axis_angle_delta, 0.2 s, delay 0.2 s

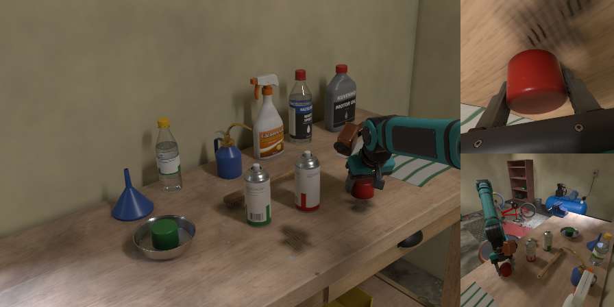R 695 -304 19, 42 -20 -88, 44 90 1, 62. Camera -91 660 707, 75 -51 -43, -59 -81 -6

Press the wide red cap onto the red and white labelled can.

position: 0.0 0.1 1.5; gripper: 5.6
